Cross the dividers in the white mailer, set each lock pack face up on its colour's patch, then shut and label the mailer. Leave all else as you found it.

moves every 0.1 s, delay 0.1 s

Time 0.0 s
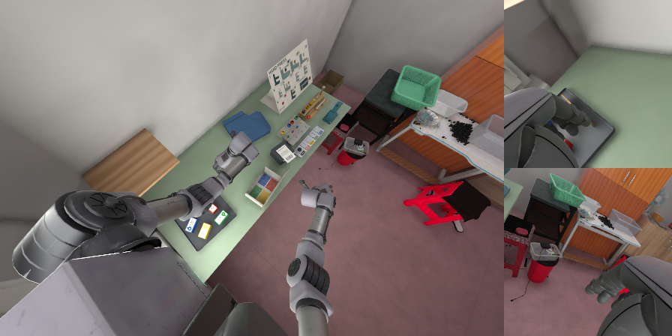C568 R588723303505599513592490537096t515488623i526605624m505606625r484606622l460602603e538636219 L464712340503600509590494543096t515512623i526395624m505394625r484394622l460398603e451646276 E542568

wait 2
Rr501490501l500498501
Rr504458494l505476507
Rr505437467l511447495
Rr503449447l512440467
Rr501478457l507462454
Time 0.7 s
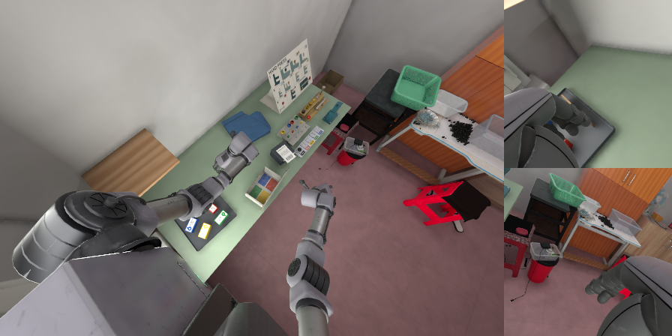C568 R588723303505599513592490537096t515488623i526605624m505606625r489550603l469561606e538636219 L464712340503600509590494543096t515512623i526395624m505394625r484394622l460398603e451646276 E542568

Rr500496479l502490466
Rr500499493l499501485
Rr500500495l500501493
hold
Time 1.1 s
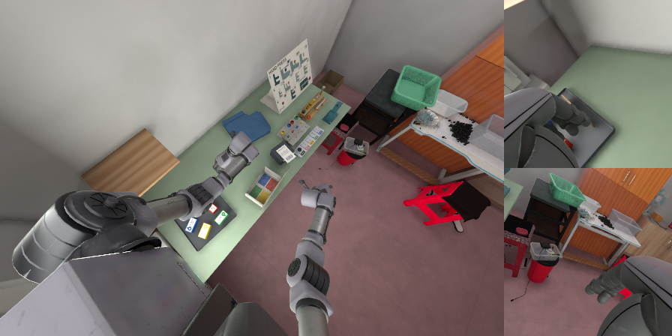C568 R588723303505599513592490537096t515488623i526605624m505606625r489539570l473538564e538636219 L464712340503600509590494543096t515512623i526395624m505394625r484394622l460398603e451646276 E542568

R502500499501500499500
R506499498503501498500
R510499497505502496500
R513498496506502494500
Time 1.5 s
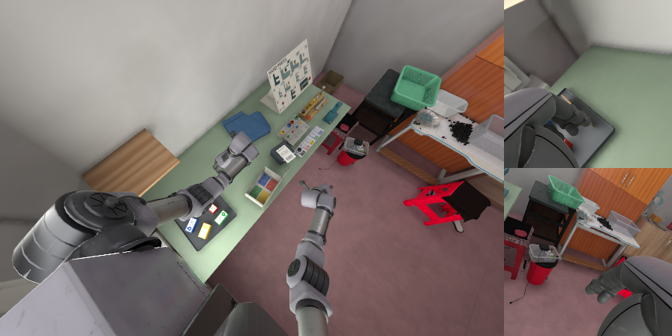C568 R589723302507599515593488536096t515488623i526605624m505606625r489540566l473538559e538637218 L464712340503600509590494543096t515512623i526395624m505394625r484394622l460398603e451646276 E542568

R516497495508502493500
R518495493510502492500
R518494491512501492500
R518492491514500491500
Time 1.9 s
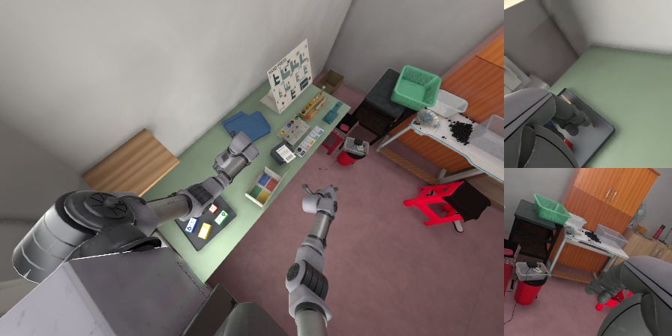C568 R596721301517595525592476531096t515488623i526605624m505606625r489540566l473538559e537639215 L464712340503600509590494543096t515512623i526395624m505394625r484394622l460398603e451646276 E542568

R517491489515498491500
R514490488515496492500
R511490486515493494500
R506490484514491496500
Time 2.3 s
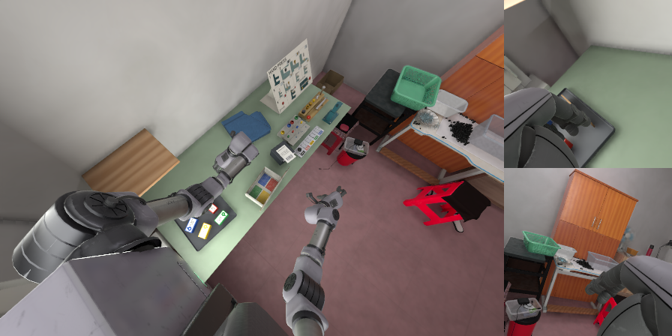C568 R603717297527585545587459527096t515488623i526605624m505606625r489540566l473538559e535643207 L464712340503600509590494543096t515512623i526395624m505394625r484394622l460398603e451646276 E542568

R500491482513489498500
R494494479511486500500e490510473
R490497476508485503500e489508473
R486500471504485507500
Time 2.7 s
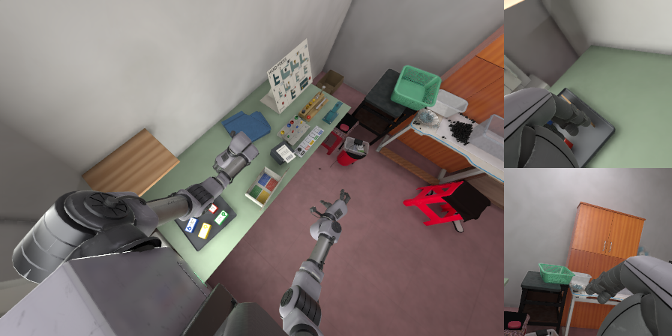C568 R603714290520574564581450532096t515488623i526605624m505606625r489540566l473538559e532647196 L464712340503600509590494543096t515512623i526395624m505394625r484394622l460398603e451646276 E542568

R483504465500485511500
R481509460495486513500
R481512454490488515500
R483514448485492516500
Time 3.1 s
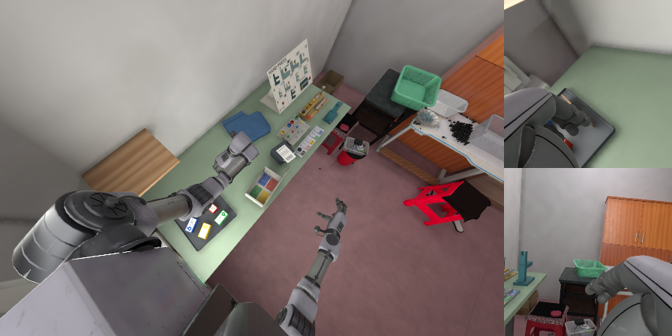C568 R594716274492576564578465552096t515488623i526605624m505606625r489540566l473538559e527651179 L464712340503600509590494543096t515512623i526395624m505394625r484394622l460398603e451646276 E542568

R487514442481497517500
R491512437478503516500
R495510432475508513500
R499505431474513510500
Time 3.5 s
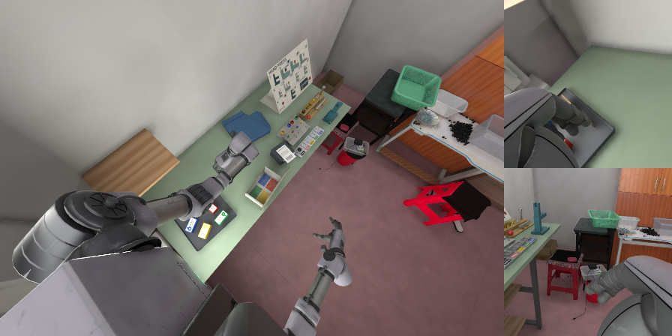C568 R588722247471587540581500558096t515488623i526605624m505606625r489540566l473538559e523651164 L464712340503600509590494543096t515512623i526395624m505394625r484394622l460398603e451646276 E542568

R503499431474517507500
R507492432475521503500
R510486431476524499500
R512480436478525495500
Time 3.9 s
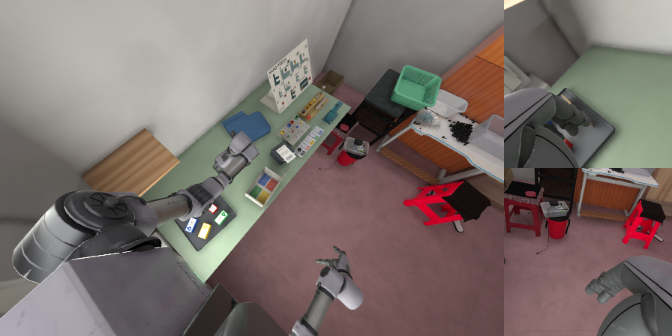C568 R589721217470594514592524529096t515488623i526605624m505606625r489540566l473538559e519648151 L464712340503600508590494543096t515512623i526395624m505394625r484394622l460398603e451646276 E542568

R513473440481526491500
R513469445484526488500
R512466451486525485500
R511463456488524483500
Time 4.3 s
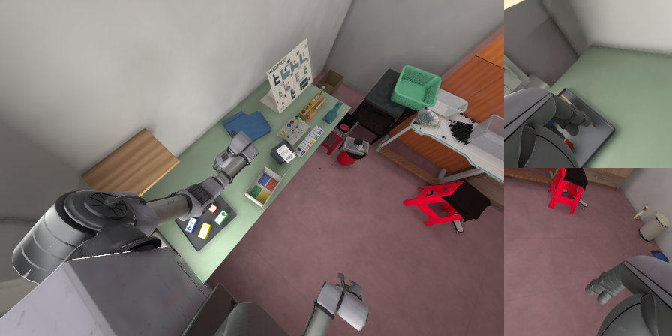C568 R595709190486599497598513487096t515488623i526605624m505606625r489540566l473538559e516644141 L464712340503600509590494543096t515512623i526395624m505394625r484394622l460398603e451646276 E542568

R509463462491522483500
R507465468493518483500
R506466473495516483500
R504469478497514484500
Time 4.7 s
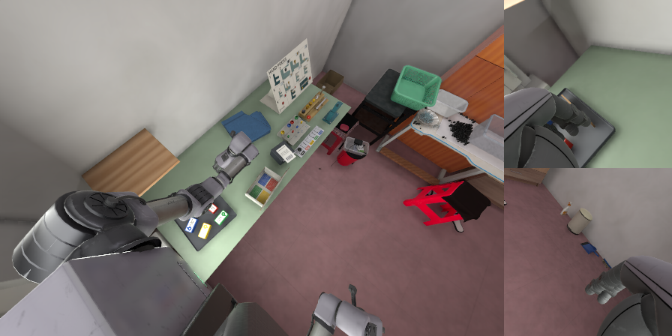C568 R599695176506599487591489460096t515488623i526605624m505606625r489540566l473538559e514642135 L464712340503600509590494543096t515512623i526395624m505394625r484394622l460398603e451646276 E542568

R503473483498511486500
R501480487498508489500
R501485491498506492500
R500491495499504496500
